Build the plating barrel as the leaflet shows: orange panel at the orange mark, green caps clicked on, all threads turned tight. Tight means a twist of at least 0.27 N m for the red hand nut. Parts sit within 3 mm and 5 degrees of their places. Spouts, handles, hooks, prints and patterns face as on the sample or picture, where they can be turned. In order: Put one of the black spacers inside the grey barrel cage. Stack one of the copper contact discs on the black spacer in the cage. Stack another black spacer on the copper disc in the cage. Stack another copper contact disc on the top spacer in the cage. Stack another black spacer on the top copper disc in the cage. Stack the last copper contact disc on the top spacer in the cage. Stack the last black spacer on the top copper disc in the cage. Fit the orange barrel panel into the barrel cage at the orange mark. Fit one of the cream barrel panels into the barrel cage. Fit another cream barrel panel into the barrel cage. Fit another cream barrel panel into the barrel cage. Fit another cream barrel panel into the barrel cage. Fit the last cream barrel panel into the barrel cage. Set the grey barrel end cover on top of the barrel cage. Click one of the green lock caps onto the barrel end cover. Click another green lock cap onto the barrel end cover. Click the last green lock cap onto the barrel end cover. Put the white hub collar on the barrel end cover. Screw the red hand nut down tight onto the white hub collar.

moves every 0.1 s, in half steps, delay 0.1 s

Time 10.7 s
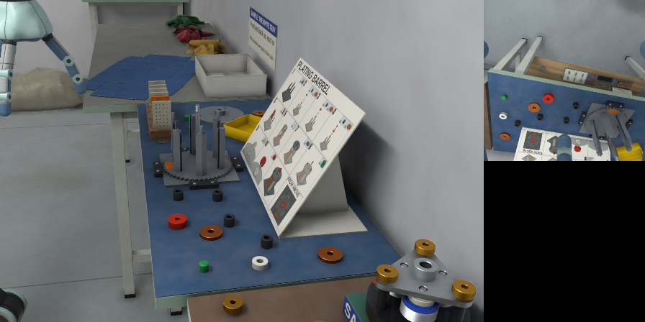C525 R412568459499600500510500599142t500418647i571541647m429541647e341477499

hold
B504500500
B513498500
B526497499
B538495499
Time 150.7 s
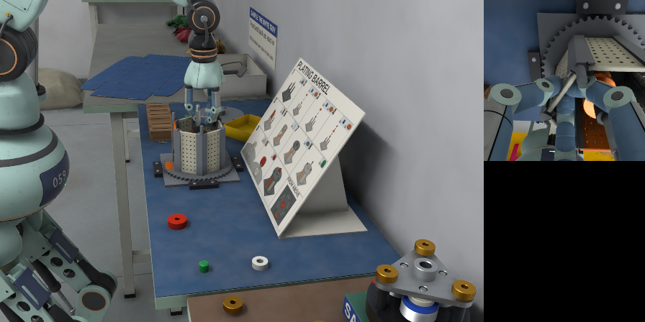C525 R481611546502600504469505405001t500490646i506505645m494505646e420485533

hold
R500500500t500512494i487490491m514491491
R500498500t500504498i495497497m505497497
Rt500499500i501501500m499500500
R500498500t500497500i503502500m497501500
R500488500t500495500i504502500m496502500
R500476503t500483499i516508500m483508500
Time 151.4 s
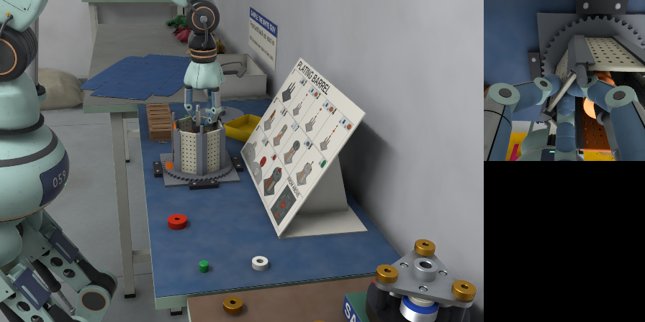C525 R481611546502600504469505405005t500487647i507506646m493506646e420485533

R502464516500492500500t500480499i520510500m480510500
R503456532500482500500t500486500i516508501
R505470551498474501500i511504500m489505500
R507490561498468501500i506500500m496502500
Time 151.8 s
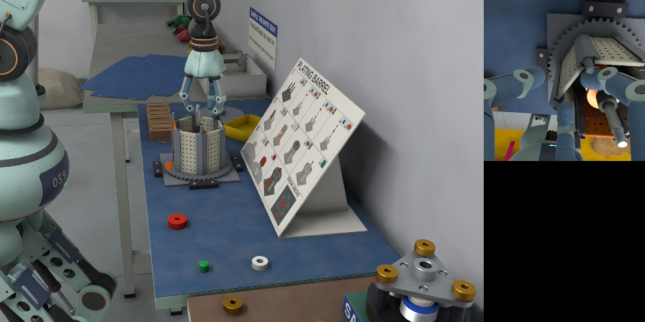C525 R481604549502600504475505403043t500469646i523517646m476515646e416483534

R508504566498464501500i504499501m499500501
R507506564500464500500i501500501
R504508564500464500500
R504510564500464500500i499500500
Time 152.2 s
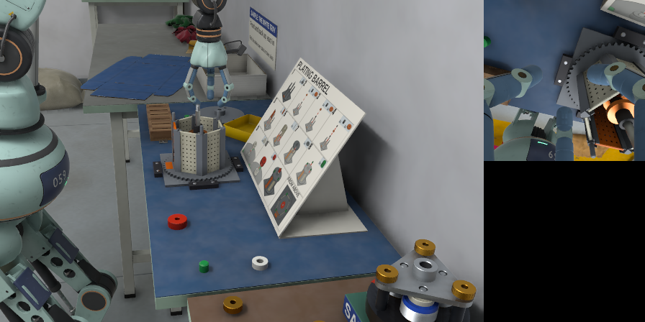C525 R483603564501600503504503400049t500468647i529516647m472516647e420486540

R506512563500464500500
R506514563500464500500
R506514563500464500500
R506514563500464500500
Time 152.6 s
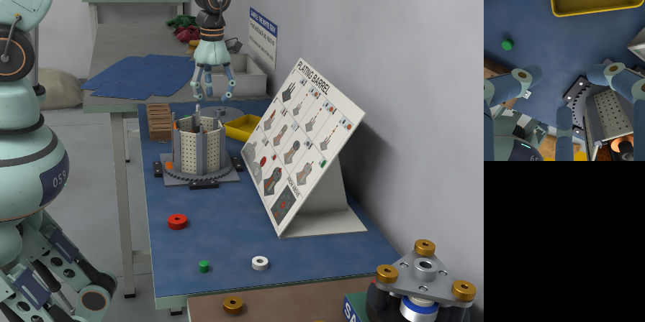C525 R484606576500600502528502404049t500468647i528517647m472516647e423488545

R506516563500464500500
R506518563500464500500
R506518563500464500500
R505518561502466499500
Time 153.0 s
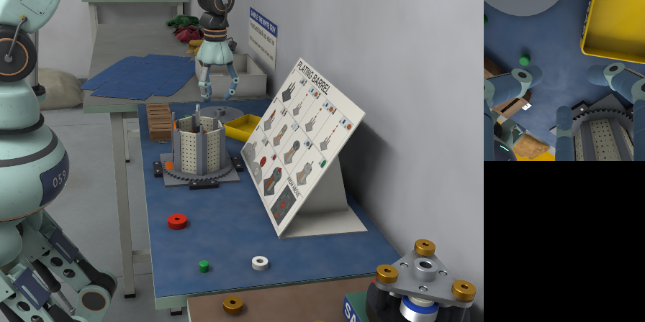C525 R485609590499600501553502415049t500468647i528517647m472516647e427493552

R505520561500466497500
R506520560499464498500
R505522558500464500500
R505524558500466500500
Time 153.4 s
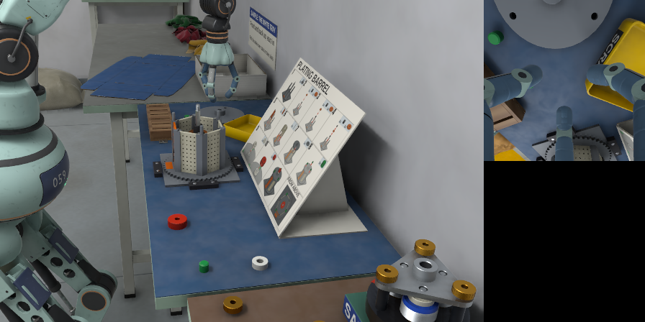C525 R486613604499600501574501433049t500468647i528517647m472516647e431499561

R505526558500464500500
R505528558500464497500
R504532554500466497500
R504534549502466499500
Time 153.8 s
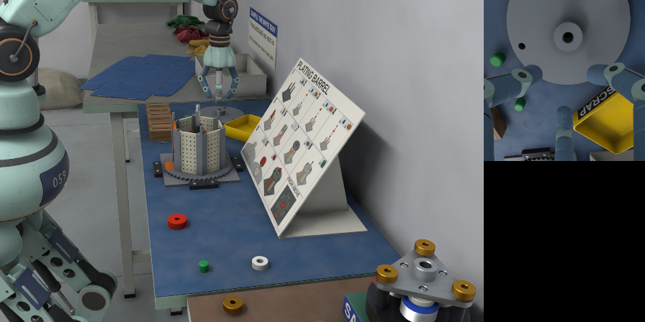C525 R487620618500600500591500458049t500468647i528517647m472516647e435508571

R503532535500472500500
R501526519500482500500
R500516507502492499500
hold
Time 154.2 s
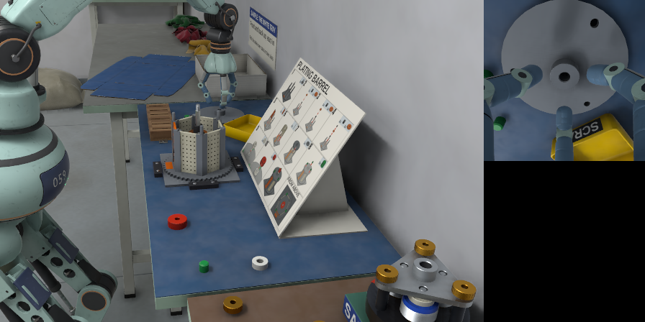C525 R487626624499600500597501474049t500468647i528517647m472516647e437513575

hold
R500498500500500500500
R500500500
R502510499
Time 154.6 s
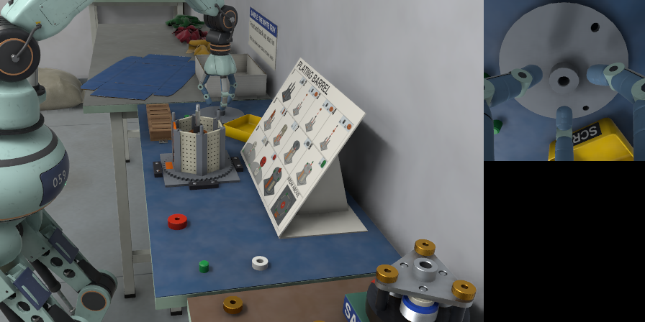C525 R487627624500600500597500475049t500468647i528517647m472516647e437513575

R500522497
R500528497
R500526497
R499516498
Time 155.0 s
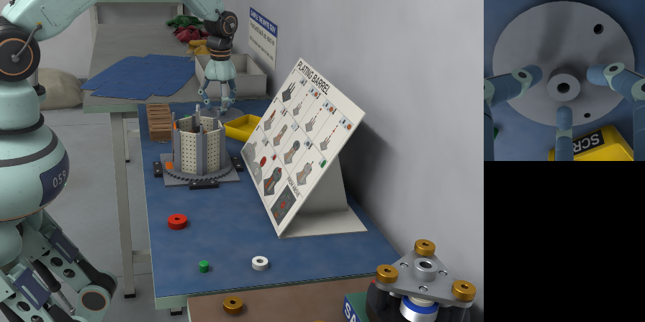C525 R488631624500600500597500475049t500468647i528517647m472516647e438515576

R500504500
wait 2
Rt500506500i495497500m505497500
hold
Rt500506500m505497500
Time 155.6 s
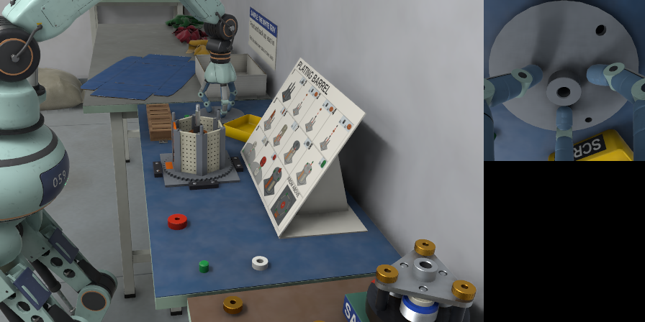C525 R488632624500600500597500475047t500469647i527516647m473516647e438516576

Rt500506500i495497500m505497500
Rt500506500i495497500m505497500
Rt500506500i495497500m505497500
Rt500500499i495497500m501499500
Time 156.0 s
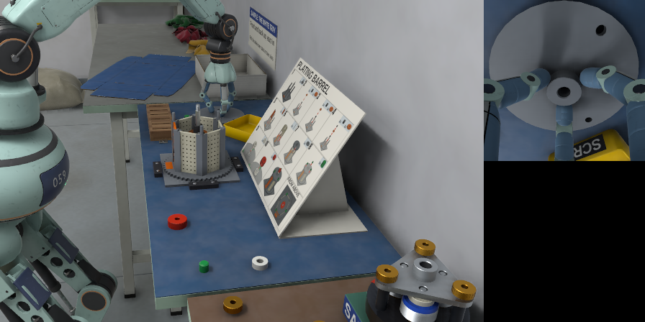C525 R488632624500600500597500475032t500477647i521513647m479512647e438516576

Rt500506498i494496498m507496497
Rt500514494i484491492m517490491
Rt500518492i481489488m521488488
R500498500i481489489
R500488500
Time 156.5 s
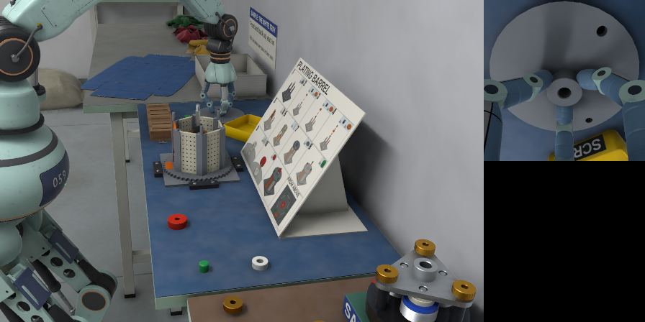C525 R488632624500600500597500475028t500479647i519511647m480512647e438516576

R500472500m520488489
R500448500
R499426498
R498410494t500517492i479488488m523486487
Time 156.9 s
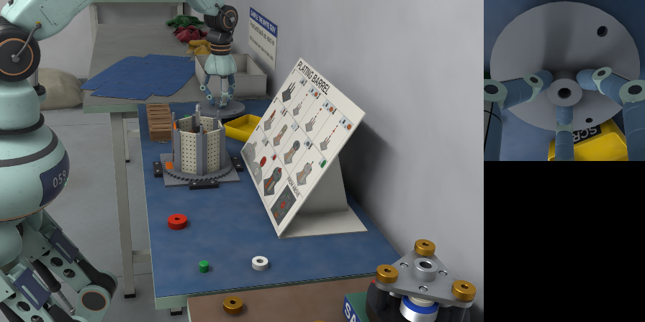C525 R488624624500600500597500475028t500479646i519511646m480512647e437513575

R497406485500504500500t500519491i476487486m525485485
R495418459500508500500t500522489i474486484m527484483
R492434434498514501500
R491442420498516501500t500521489
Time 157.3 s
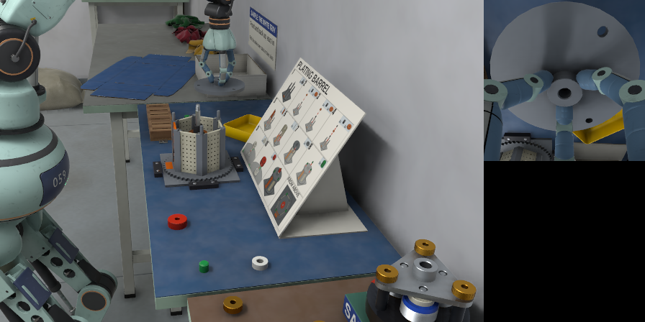C525 R487606618500600500596500471027t500479646i519511646m480512647e431502568

R489448414500516500500
R489454409500518500500
R488458408498518501500
R489460407498516501500
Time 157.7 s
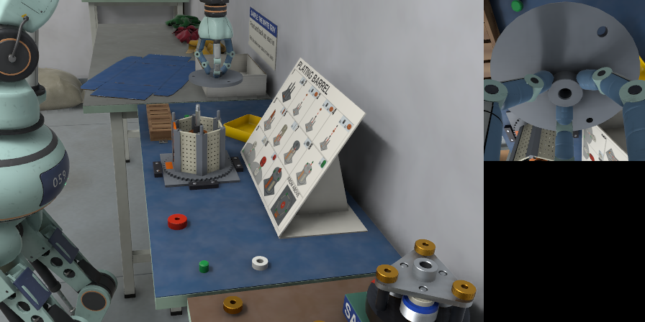C525 R485595599500600501591500459027t500480646i519511646m480512647e424491555

R489462407498516501500
R489464407498518501500
R488466405498518501500
R487470403498516501500
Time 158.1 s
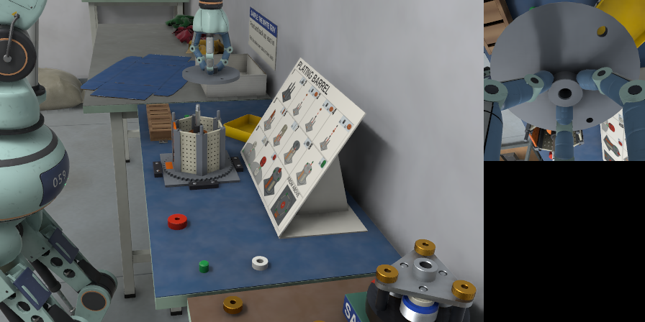C525 R482586575500600501584500446027t500480646i519511646m480512647e413482541

R488472402500516500500
R490478404499518498500
R488482402497518500500
R488490402498516501500
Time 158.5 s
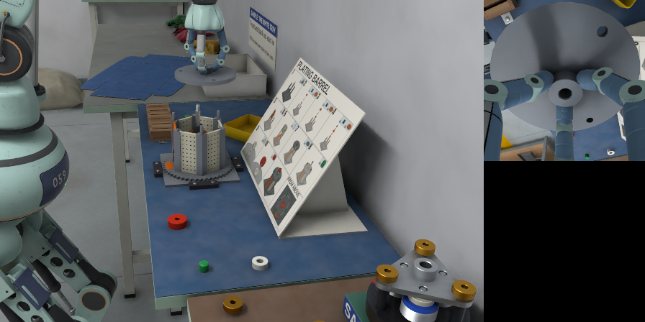C525 R480582557501600501577500437027t500480646i519511646m480512647e406479535

R488502402498516501500t500520490i473487483m528483482
R491522415498516501500
R492536434498514501500
R496536461497510500500
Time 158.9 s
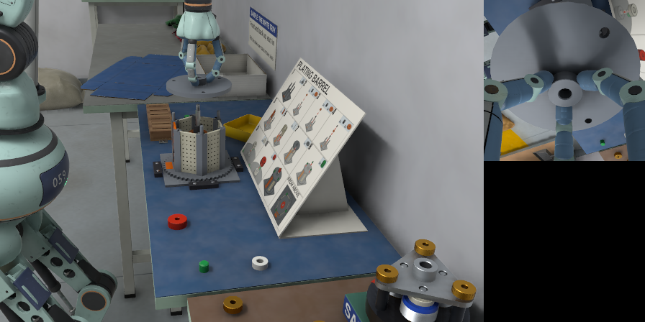C525 R477585536500600501568501427027t500480646i518512646m480511647e403478530

R498528484i475485484m528485483
R499514498
R500504500500502500500
hold
